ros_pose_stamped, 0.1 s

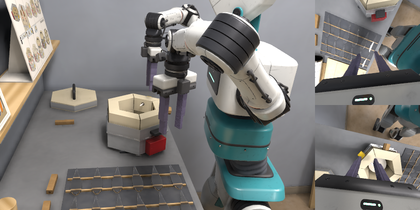R 349 -224 1073, 0 0 -100, -24 97 0, 47. L 278 140 1077, 0 0 -100, -77 -64 0, 53. Base. Camera 342 937 1493, -2 -92 -40, -100 -1 7
right_pose: {position: {x: 0.3494, y: -0.2241, z: 1.0729}, orientation: {x: -0.119, y: 0.993, z: 0.002, w: 0.001}}
right_gripper: {position: 0.0475}
left_pose: {position: {x: 0.2781, y: 0.1403, z: 1.0771}, orientation: {x: 0.907, y: -0.422, z: 0.000, w: 0.002}}
left_gripper: {position: 0.0526}
base: {forward: 0.0000, left: 0.0000, turn_left: 0.000}

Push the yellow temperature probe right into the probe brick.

right_pose: {position: {x: 0.3467, y: -0.2145, z: 1.0679}, orientation: {x: 0.051, y: 0.999, z: 0.002, w: 0.002}}
left_pose: {position: {x: 0.2782, y: 0.1404, z: 1.0772}, orientation: {x: 0.907, y: -0.422, z: 0.000, w: 0.002}}
base: {forward: -0.0002, left: 0.0000, turn_left: 0.000}
